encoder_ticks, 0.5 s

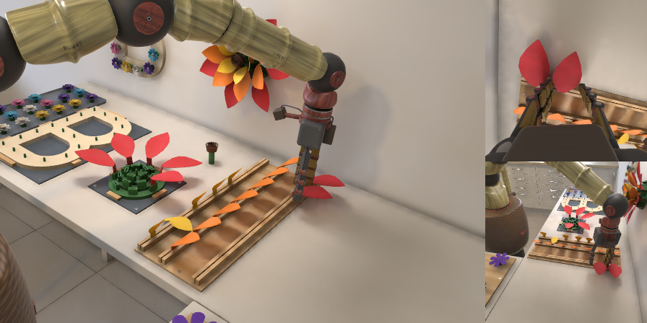R joints 13 52 16 48 0 67 46, 787 -173 48, -7 2 -100, -85 -52 5, 57. Torso joints 220. Base. Camera 53 -737 647, 59 62 -51, 74 -66 6
2196,2640,2228,2599,2052,2814,2568,57,220,0,0,2048

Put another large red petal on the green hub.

2196,2639,2228,2600,2052,2813,2568,36,220,0,0,2048
